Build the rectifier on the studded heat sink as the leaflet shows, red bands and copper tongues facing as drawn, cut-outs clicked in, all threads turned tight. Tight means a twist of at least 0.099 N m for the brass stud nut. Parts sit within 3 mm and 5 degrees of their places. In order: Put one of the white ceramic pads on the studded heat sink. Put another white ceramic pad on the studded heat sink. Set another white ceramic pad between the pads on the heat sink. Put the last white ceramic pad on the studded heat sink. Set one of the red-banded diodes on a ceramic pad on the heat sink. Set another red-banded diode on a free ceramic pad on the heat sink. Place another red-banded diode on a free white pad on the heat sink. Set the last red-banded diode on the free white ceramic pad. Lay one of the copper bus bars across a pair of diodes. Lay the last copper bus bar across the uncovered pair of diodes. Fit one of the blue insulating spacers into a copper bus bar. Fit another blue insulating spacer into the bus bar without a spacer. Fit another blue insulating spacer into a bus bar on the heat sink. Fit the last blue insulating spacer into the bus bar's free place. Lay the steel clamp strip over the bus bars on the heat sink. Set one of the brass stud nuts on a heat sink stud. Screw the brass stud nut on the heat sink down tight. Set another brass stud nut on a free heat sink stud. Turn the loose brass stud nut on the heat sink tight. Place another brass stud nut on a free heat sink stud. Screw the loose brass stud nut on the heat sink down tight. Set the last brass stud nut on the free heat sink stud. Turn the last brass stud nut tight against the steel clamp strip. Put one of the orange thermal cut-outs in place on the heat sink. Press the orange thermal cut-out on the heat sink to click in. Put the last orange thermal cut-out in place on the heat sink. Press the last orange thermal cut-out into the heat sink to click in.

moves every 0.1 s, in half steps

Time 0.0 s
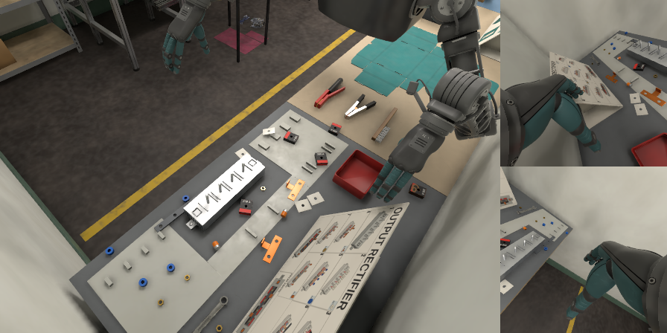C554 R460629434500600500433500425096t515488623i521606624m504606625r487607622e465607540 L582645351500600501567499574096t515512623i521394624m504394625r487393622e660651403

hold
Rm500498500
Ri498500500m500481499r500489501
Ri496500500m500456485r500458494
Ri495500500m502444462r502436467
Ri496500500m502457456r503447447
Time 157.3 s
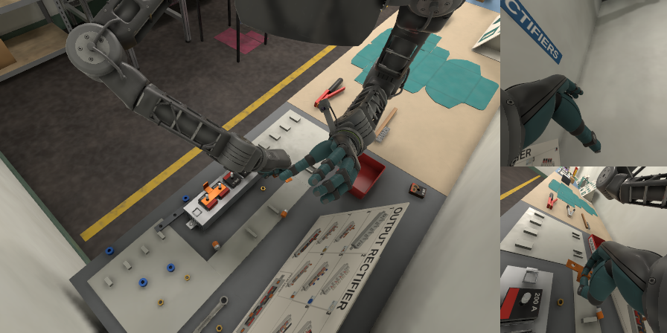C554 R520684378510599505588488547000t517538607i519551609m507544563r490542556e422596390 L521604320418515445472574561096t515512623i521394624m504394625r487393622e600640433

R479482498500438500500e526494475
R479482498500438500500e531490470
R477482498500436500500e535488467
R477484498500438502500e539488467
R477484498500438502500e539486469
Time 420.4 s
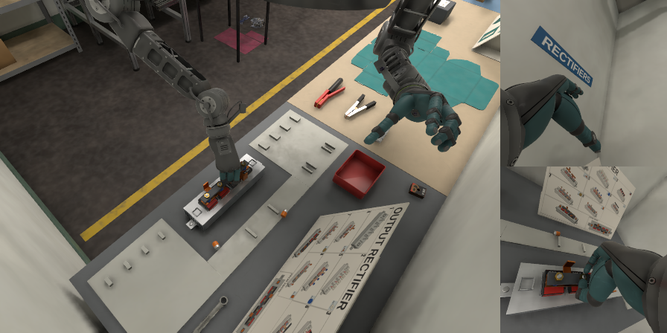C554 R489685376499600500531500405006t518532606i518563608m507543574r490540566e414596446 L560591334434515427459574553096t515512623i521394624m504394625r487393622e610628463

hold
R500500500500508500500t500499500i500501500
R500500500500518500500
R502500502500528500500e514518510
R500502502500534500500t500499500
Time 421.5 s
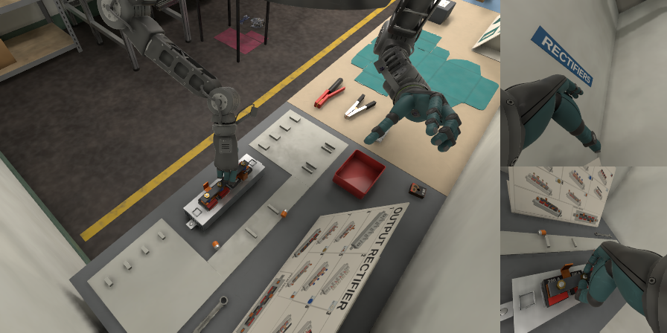C554 R489685377500600500504500400008t518530606i518564608m507543574r490540566e418601449 L560591334434515427459574553096t515512623i521394624m504394625r487393622e610628463

hold
Ri500495500
Ri500497500
Rt500501498i500496497
Rt502510494i503487492m500500497r500500498
Rt503518488i505481486r500500497
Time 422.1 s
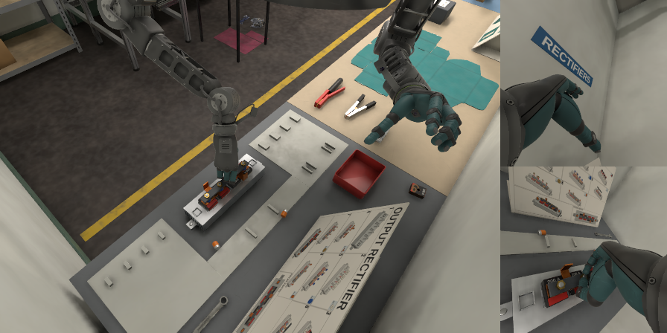C554 R489685376499600500504500400001t518535606i520558607m507543573r490540565e418601449 L560591334434515427459574553096t515512623i521394624m504394625r487393622e610628463

Rt502521487i504479486m500500497
R502500502500504500500t502522486i503478485m500500497r500500497
R500500502500514500500m500500497r500500497
R500500502500518500500t504522485i505478484m500500497
R498502502500520500500m500500497r500500497
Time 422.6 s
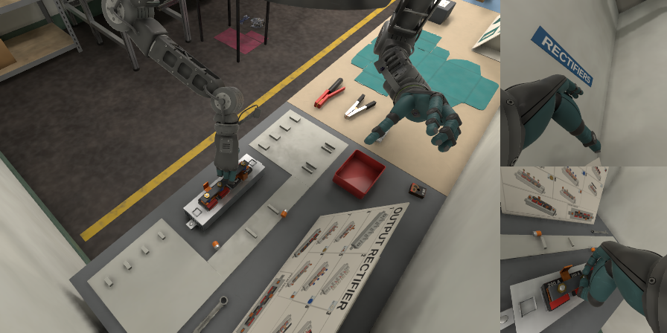C554 R489685376500600500495500400001t516535606i519558608m507543568r490540560e420603450 L561591334434515427459574553096t515512623i521394624m504394625r487393622e610628463

R498502502500520500500
R498502502500522500500m500500497r500501497
R498502502500522500500
R498502502500520500500m500500497
R498502502500520500500m500501498r500501499
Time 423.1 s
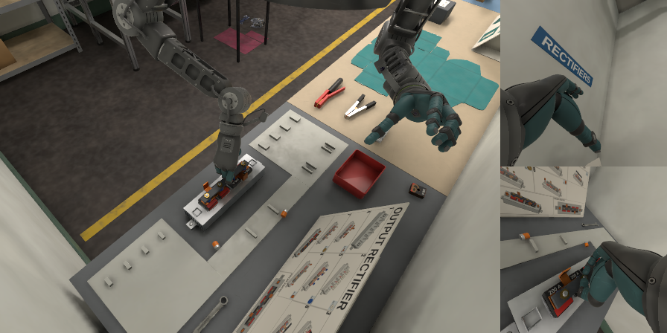C554 R489685376500600499476499403001t516535606i518558608m507543564r490541557e425608453 L561591334434515427459574553096t515512623i521394624m504394625r487393622e610628463

R499502504500520500500
R499502504500520502500e516516501
R497502505500522500500m500501499r499501499
R497502505502518500500
R497502505502512500500
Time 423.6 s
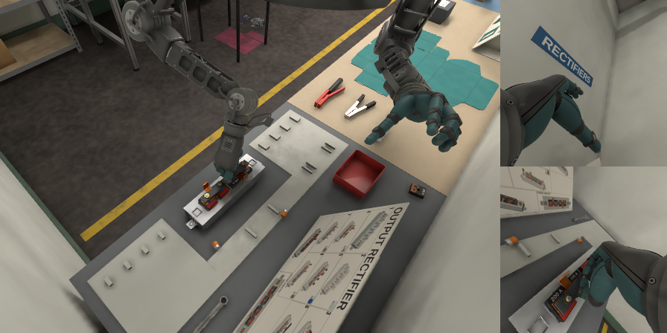C554 R489685376500600500460500408001t515535606i518558608m507545563r489543556e429612454 L561591334434515427459574553096t515512623i521394624m504394625r487393622e610628463

R497502505500510500500
R497502505500508502500
R497502505500508502500
R497502505500508500500
hold
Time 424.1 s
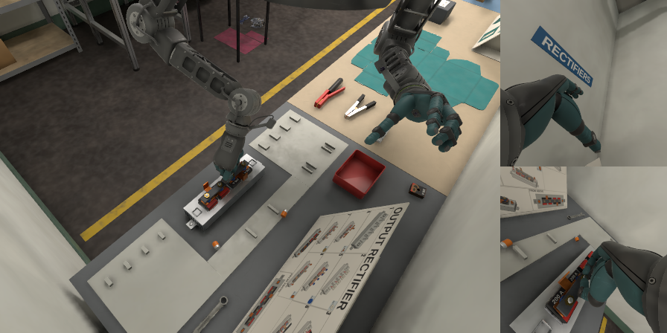C554 R489685376500600499454499411001t515535606i518558609m507545563r489543556e431614455 L561591334434515427459574553096t515512623i521394624m504394625r487393622e610628463

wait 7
R498500502500500500500t507522484
hold
hold
hold
R500500502500500500500
hold
hold
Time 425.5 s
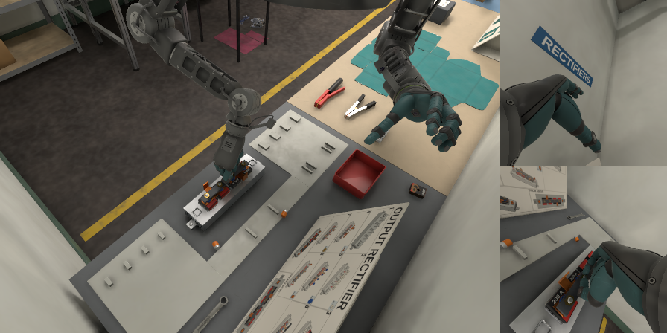C554 R489685376500600499454499411002t516535606i518558609m507545563r489543556e431614455 L560591334434515427459574553096t515512623i521394624m504394625r487393622e610628463

hold
Rt505517490i504483489
R498500502500502500500t502505498i501495498
R499500504502504500500t500499500i500501500
Rt500496501i500503500
Rt499494501i499506499m500500501
Rt500494501i499506499m500499505r500498505
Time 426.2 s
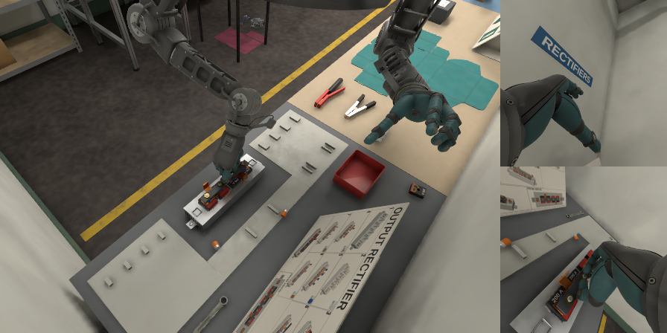C554 R489685377500600500453500412008t516531607i518563608m507545563r489543556e432614455 L560591334434515427459574553096t515512623i521394624m504394625r487393622e610628463

Rt501498499m500498507r501497506
R500500498i500501500m500498508r501497507
Ri500499500m500500506r501499506
Rt501500500m499501504r500500504
R500498500m499501503
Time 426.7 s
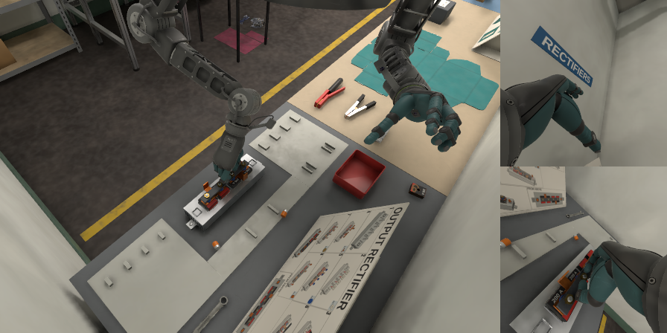C554 R489685377500600500453500412009t517530606i518564608m506544573r490540565e432614455 L560591334434515427459574553096t515512623i521394624m504394625r487393622e610628463

Rr500500501
R500498500m500500501r500500501
R500498500
hold
hold
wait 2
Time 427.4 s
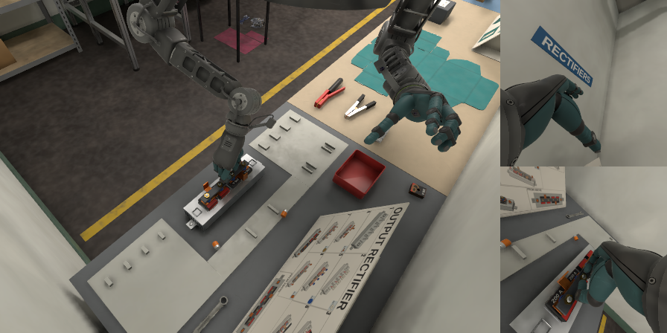C554 R489685377500600500453500412009t518530606i518564608m506544574r490540566e432614455 L560591334434515427459574553096t515512623i521394624m504394625r487393622e610628463

R500490500
R502476498
R505464491
R509462480
R516474463
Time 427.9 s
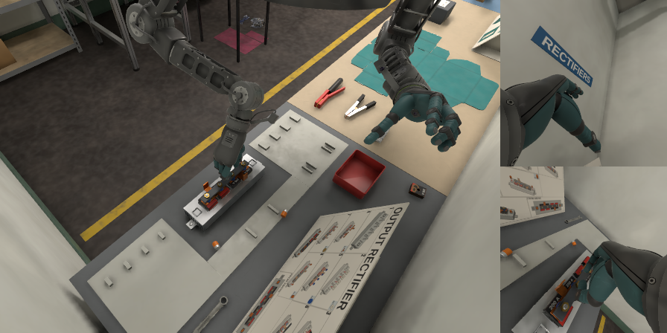C554 R490677374500600500453500412009t518530606i518564608m506544574r490540566e431614454 L560591334434515427459574553096t515512623i521394624m504394625r487393622e610628463

R522486451
R521494456
R513496469
R505500485
R501500494
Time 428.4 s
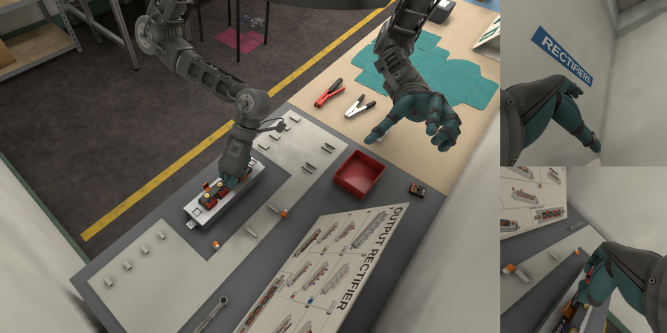C554 R494676366500600500453500412009t518530606i518564608m506544574r490540566e437619448 L560591334434515427458574553096t515512623i521394624m504394625r487393622e610628463

hold
R500500500
hold
Rt500497504i499504506
Rt500486514i497516515
Rt500471518i497531516
Rt500467513i499535509
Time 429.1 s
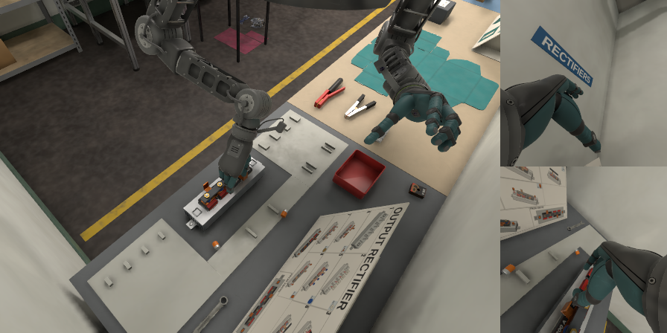C554 R494676366500600500453500412040t518510623i514588625m506544574r490540566e437619448 L560591334434515427459574553096t515512623i521394624m504394625r487393622e610628463

Rt499471503
Rt497484499i501511499
hold
hold
Rt500499500
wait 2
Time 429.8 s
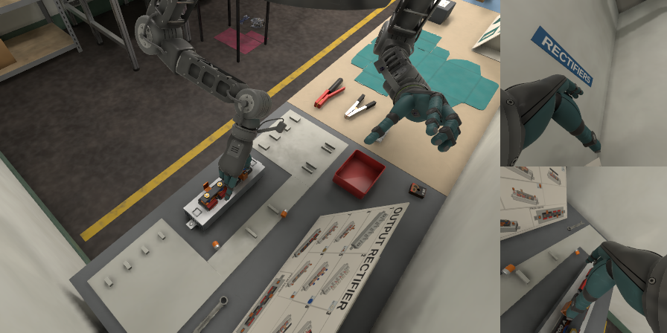C554 R494676366500600500453500412071t515487623i515604624m506544574r490540566e437619448 L560591334434515427459574553096t515512623i521394624m504394625r487393622e610628463

R508490499t500506501i500495501
R519484495t500514501i500488501
R545502488t500514501i500488500e535522478
R568526482500502500500t500511501e560534469
R593544473t500505499i500492499e583542465
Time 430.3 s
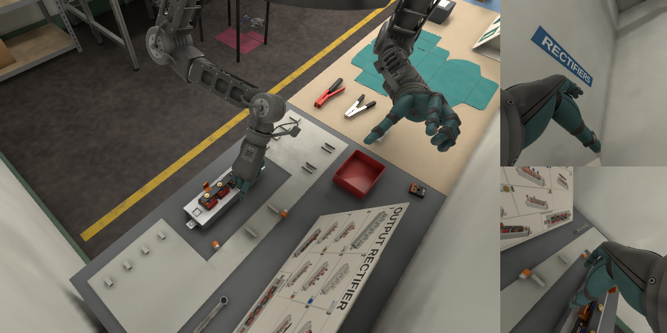C554 R505678362500600500452500412049t515503626i515590625m506544574r490540566e444623444 L560591334434515427458574553096t515512623i521394624m504394625r487393622e610628463

R605550471500502500500t500503498i500487500e597540461
R601548474t500509499i500486500e595532461
R589542476t500512500i500488500e584520467
R570534482t500512500i500495500e566512474
R551524487t500511500i500496500e547506479
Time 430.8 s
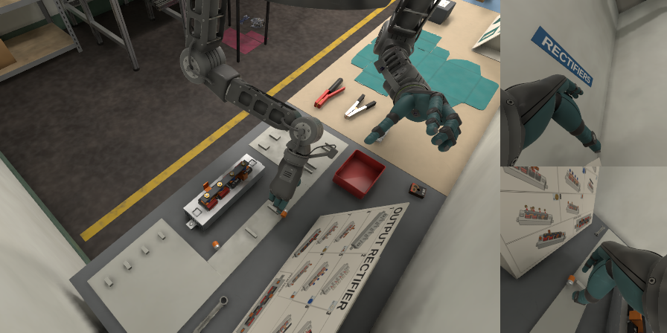C554 R529689356499600500451500413028t515516624i515574625m506544574r490540566e468631434 L561591334434515427458574553096t515512623i521394624m504394625r487393622e610628463

R527518493500502500500t500501500i499500500
R511514496t501508499i501488498m500500499r500500499
R506512497t500502500i500497500m500500501r500501500
R502510500t500504500r500501500
R500506500t500509499i500493499m500500499
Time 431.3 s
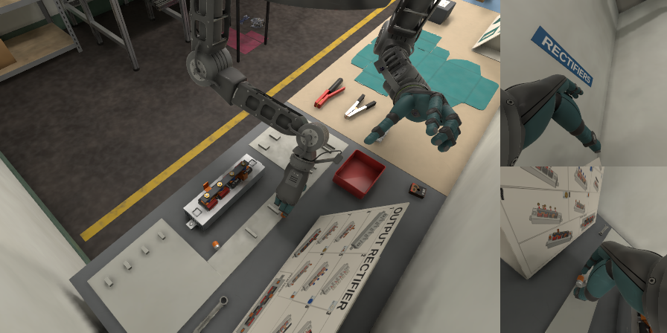C554 R532693355499600500451500413020t515522624i515570625m506543575r490541566e472631433 L560591334434515427459574553096t515512623i521394624m504394625r487393622e610628463

Rt502523494i503478493m500500497r500500497
Rt500506499i500495499m500500499r500499500
Rt499493501i499510502m500500502
Rm500500502
hold
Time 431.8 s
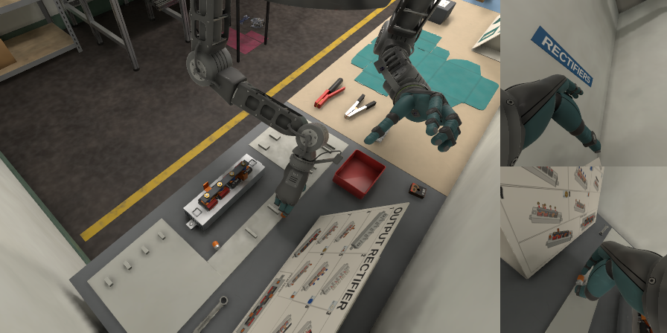C554 R532693355499600500451500413017t515525624i515569625m506543574r490540566e472631433 L560591334434515427459574553096t515512623i521394624m504394625r487393622e610628463

hold
hold
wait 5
R495504497
R489508494
R486516492500502500500
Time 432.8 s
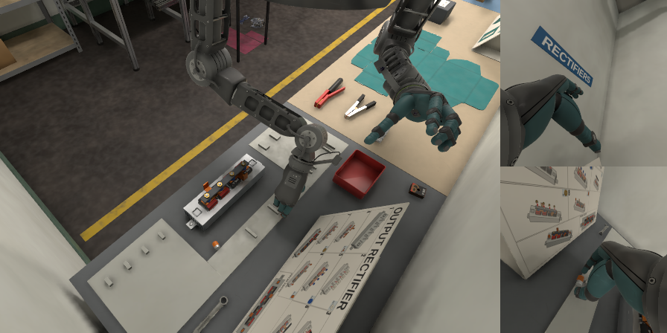C554 R530694355499600500451500413019t515523624i515571625m506543574r490540566e472631433 L560591334434515427459574553096t515512623i521394624m504394625r487393622e610628463

R488522492
R495520495
R498516498
hold
hold
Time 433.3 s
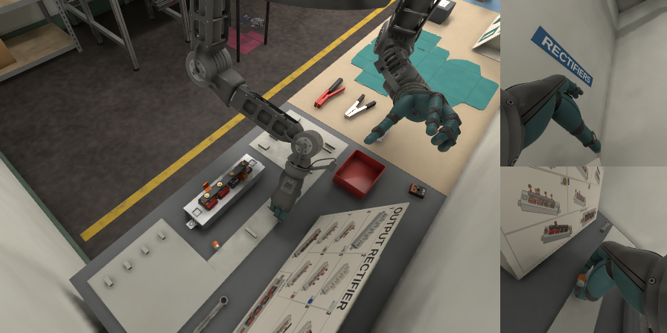C554 R529698354499600500450500414019t515523624i515571625m506543574r490540566e472631432 L560591334434515427459574553096t515512623i521394624m504394625r487393622e610628463

hold
Rt501504500i500496500
hold
Rt500504500i500496500
Rt500503500i500495500
Rt500503500
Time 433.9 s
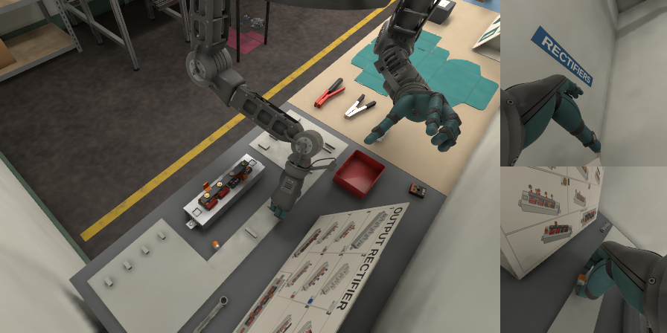C554 R529698354499600500450500414013t515527624i515566625m506543574r490540566e472631432 L560591334434515427459574553096t515512623i521394624m504394625r487393622e610628463

Ri500495500
Rt500503500i500495500
Rt499503500i500495500
Rt500501500i500498499
Rt500505499i501495498m500500499r500500499
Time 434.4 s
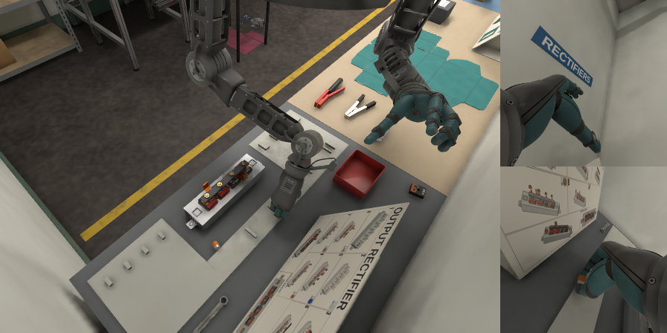C554 R529698354499600500450500414009t515529624i515562626m506543574r490540566e472631432 L560591334434515427459574553096t515512623i521394624m504394625r487393622e610628463

Rt501508498i501492497m500500497r500500497
hold
Rt501509498i501492498m500500497r500500497
Rm500500497r500500497
Rm500500497
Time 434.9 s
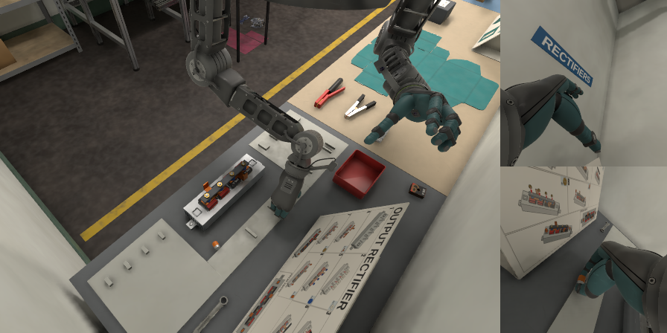C554 R529698354499600500450500414008t515529624i515561625m506544570r490540561e472631432 L560591334434515427459574553096t515512623i521394624m504394625r487393622e610628463

Rm500500497r500500497
hold
R500496500m500500497r500501497
R500486500
R501476506500496500500
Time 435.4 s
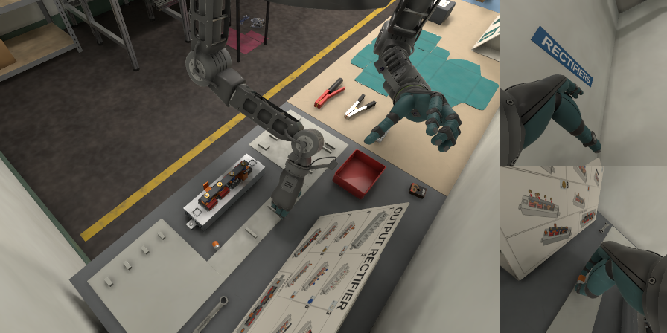C554 R529696354499600500450500413008t515530624i515561625m506544566r490541558e472631432 L560591334434515427459574553096t515512623i521394624m504394625r487393622e610628463

R503466518500488500500m500500497r500501498
R505472538500478500500
R509488561500466500500e446492526
R512500579500456500500m500501499r500502499e434488530
R513504585500448500500e432484530
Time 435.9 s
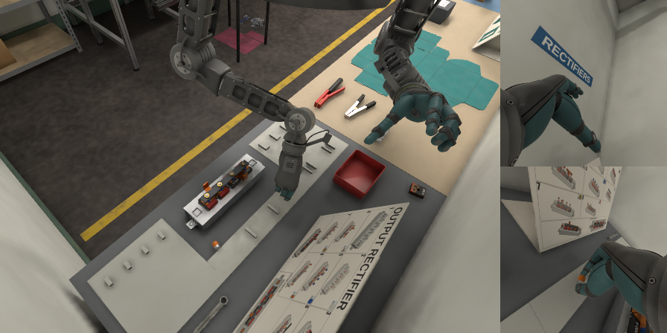C554 R531692368499600500478500403008t515530624i515561625m507544563r490543556e461629438 L560591334433515427459574553096t515512623i521394624m504394625r487393622e610628463

R513504585500446500500e434478526
R513504585500444500500e436476517
R513504583502444500500e441474512
R513506585502446500500e447474509
R513506583502450500500e456476506
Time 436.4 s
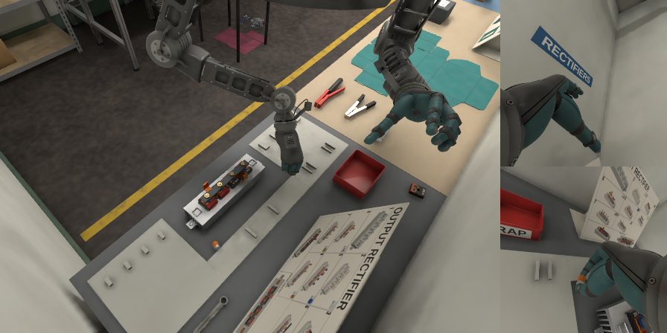C554 R535693391499600500528500404008t515530624i515561625m507545563r490544555e444623443 L560591334434515427459574553096t515512623i521394624m504394625r487393622e610628463

R512504577500456500500e464480504
R511510561500466500500
R507520541502478500500
R504524522502486500500
R501518508
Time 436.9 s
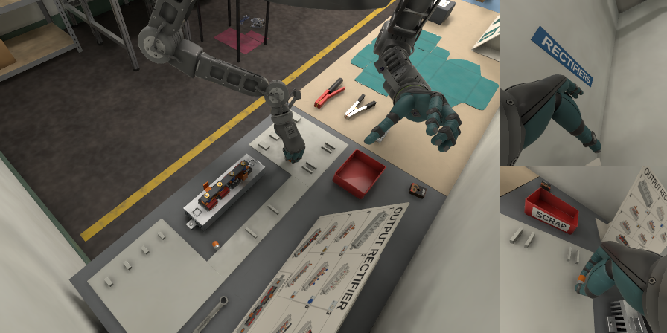C554 R537697404499600500550500414008t515530624i515561625m507545563r490544555e439620444 L560591334434515427459574553096t515512623i521394624m504394625r487393622e610628463

R500510500
R500508500
R500506500
hold
R498502500500500500500t501504499i501496499
Rt501500500i500500501
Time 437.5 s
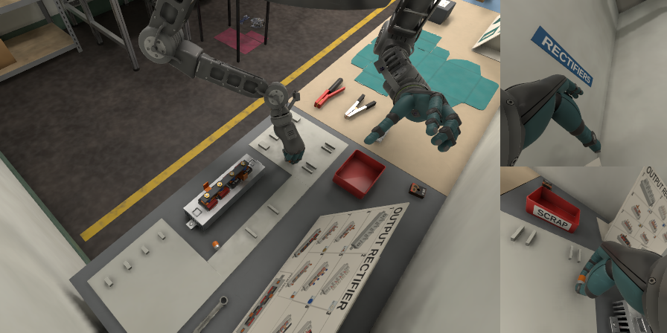C554 R537698404500600500551500414009t515529624i516561625m507545563r490544555e439620444 L560591334434515427459574553096t515512623i521394624m504394625r487393622e610628463

Rt500498500i500502500
Rt500496500i500504500
Rt500492500i500508499m500500502r500499503
Ri499510499m500500504r500499505
Rt500497500i499509499m500500506r500499505
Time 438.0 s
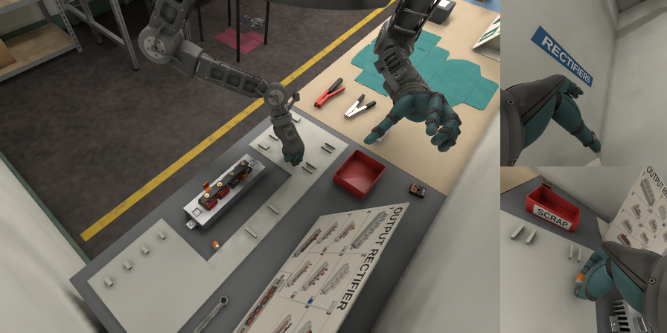C554 R536698404499600500550500414021t515522624i515571625m507545566r490542559e439620444 L560591334434515427459574553096t515512623i521394624m504394625r487393622e610628463

Ri500503500m500500506r500499505
Ri500499501m500500506r500499505
Rm500499505r500499504
Rr500499503
Rr500499502
Ri500499500
hold
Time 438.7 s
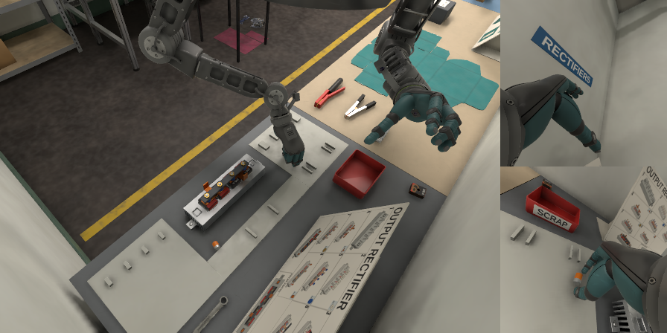C554 R537698404499600500550500414020t515522624i515570625m507544574r490540566e439620444 L560591334434515427459574553096t515512623i521394624m504394625r487393622e610628463

Ri500499499
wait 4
R502484500i500500501
R502468498502496500500
R500470498508484501500
R499480496518468501500
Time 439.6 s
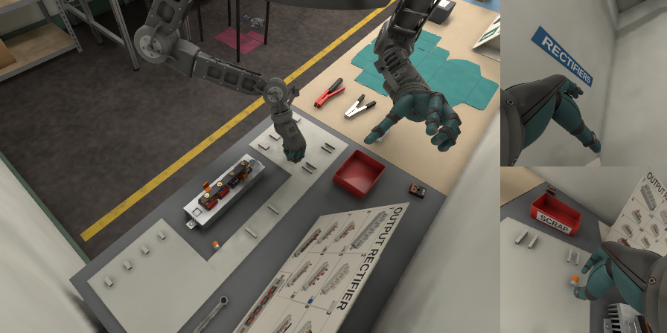C554 R537693404499600504557504418020t515522624i515571626m507544574r490540566e437619442 L560591334434515427459574553096t515512623i521394624m504394625r487393622e610628463

R501486494527456501500
R503488491529448503500e484472399
R503490493529444503500
R501492494527444503500i500498500
R501494494525446502500t500505500i500494499r500500499
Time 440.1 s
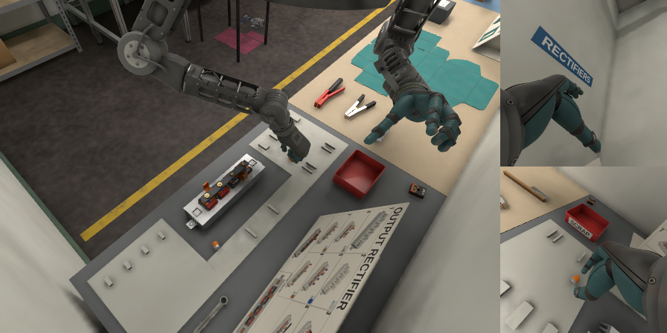C554 R536691403488596526588522458019t515522624i515570626m507544574r490540566e435612418 L560591334434515427458574553096t515512623i521394624m504394625r487393622e610628463

R501494494522446498500t500503500i500497500r500500501
R499496494520446497500t500504499i500495499r500500499
R497498494519446495500t499500500i500501500r500500501
R495500495521446490500
R495502493520448486500
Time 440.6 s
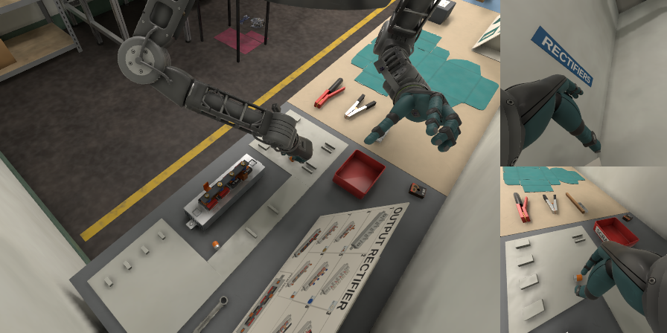C554 R535690402478591534598520510015t515525624i515567625m507544574r490540566e441607401 L560591334434515427458574553096t515512623i521394624m504394625r487393622e610628463

R495506495522450484500
R497508496522452484500
R500508498522458486500
R502508498518466489500
R502508500513478494500
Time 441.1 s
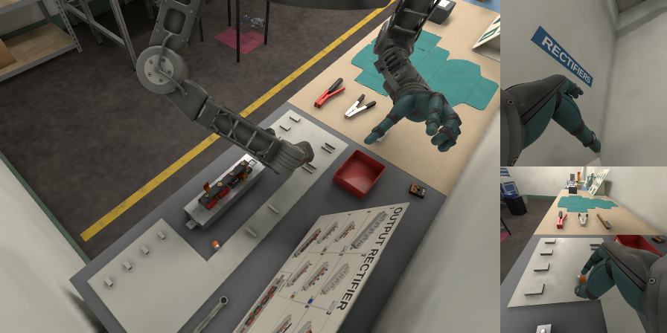C554 R534692401475587542588502547015t515525624i515568625m507544574r490540566e451609395 L560591334434515427458574553096t515512623i521394624m504394625r487393622e610628463

R500506502508488497500
R500504502504494499500
R500502500
hold
hold
hold
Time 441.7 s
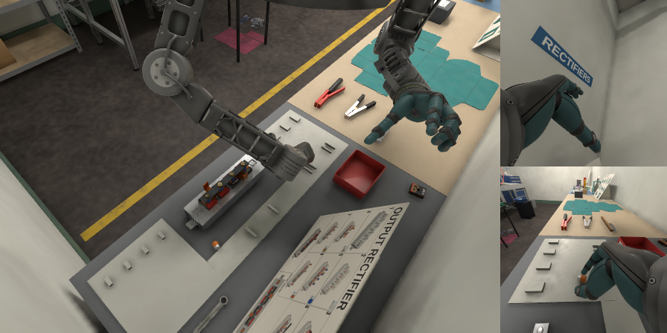C554 R534693402474586543586500551015t515525624i515568625m507544574r490540566e455610394 L560591334434515427459574553096t515512623i521394624m504394625r487393622e610628463

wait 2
R504502501
R509506505
R516510507500498500500
R518514509500496500500
R514520508
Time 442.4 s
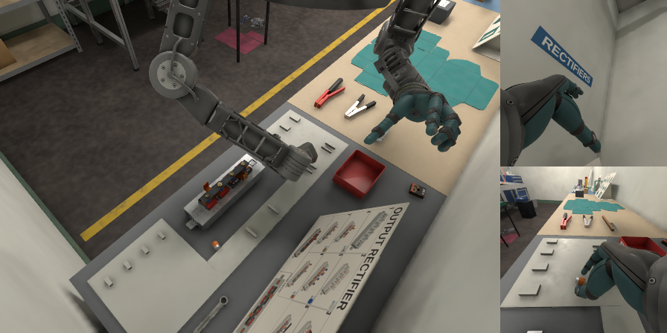C554 R538695403473586543585500552015t515525624i515568625m507544574r490540566e458611394 L560591334434515427459574553096t515512623i521394624m504394625r487393622e610628463

R507522505500498500500
R502518502
R502512500
hold
hold
Rt500505500i500496500
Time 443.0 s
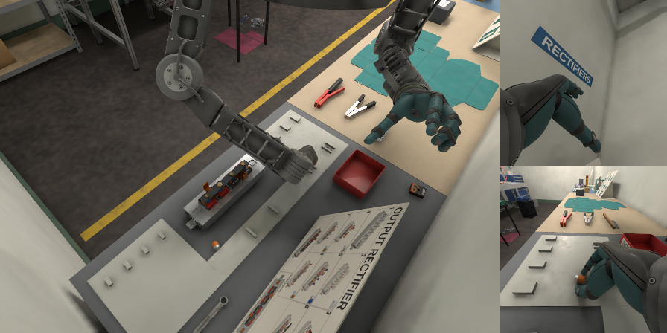C554 R538699403473586543585500553015t515525624i515568625m507544574r490540566e461613395 L560591334434515427459574553096t515512623i521394624m504394625r487393622e610628463

hold
Rt500505500i500495500
Rt500504500i500495500
Rt500504500i500495500
Rt500504500i500495500
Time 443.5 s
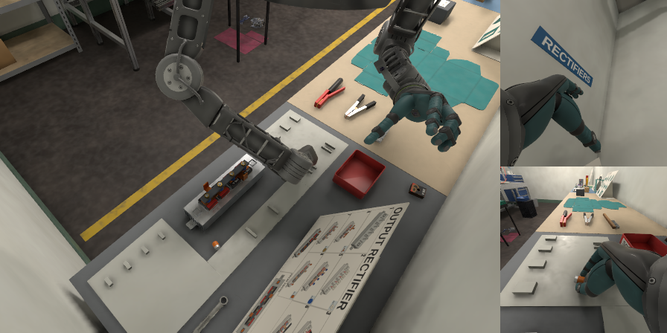C554 R538699403473586543585500553006t515532624i515561626m507544574r490540566e461613395 L560591334434515427459574553096t515512623i521394624m504394625r487393622e610628463

Rt500504500
Rt500503499i501496499r500500499
Rt500507497i501492497m500500497r500500497
Rt500508497i501491497
Rt501510497i502491497m500500497r500500497
